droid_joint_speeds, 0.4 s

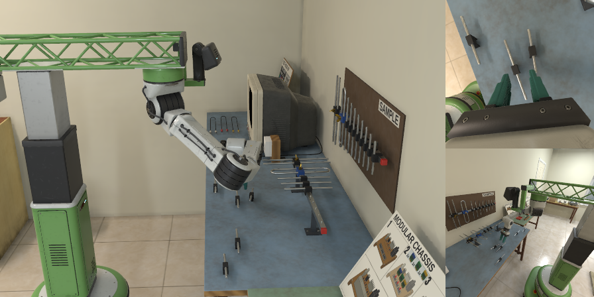R joints 54 70 -114 129 -122 59 1, 595 168 101, 8 44 -90, 99 -17 0, 38. Torso joints 470. Base. Camera 540 -1680 978, -1 93 -36, 100 0 -2

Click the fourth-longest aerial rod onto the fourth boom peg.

[-0.18, -0.01, -0.14, -0.21, 0.10, -0.18, -0.40, 0.59, 0.000, 0.000, 0.000, 0.000]
